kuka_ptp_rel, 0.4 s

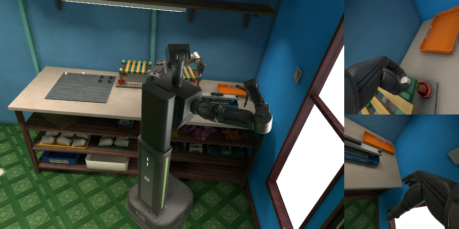R joints 137 79 -120 128 79 -73 50, 451 -302 275, 0 0 -100, 100 0 0, 81, tips 13 -10 103, 18 89 104, 3 90 105, -11 90 102, -24 88 86. L joints 79 36 -68 68 52 -71 41, 697 257 180, 0 0 -100, -99 -17 0, 15, tips 13 -23 104, 17 -51 106, 4 -51 105, -10 -45 102, -23 -47 92. Torso joints 696. Base. Camera -989 -799 1184, 63 49 -59, 66 -75 8

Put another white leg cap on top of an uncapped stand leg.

L: PTP_REL {A1 -0.17, A2 0.03, A3 0.11, A4 -0.40, A5 0.28, A6 0.46, A7 -0.88}
L: GRIP(0.0)
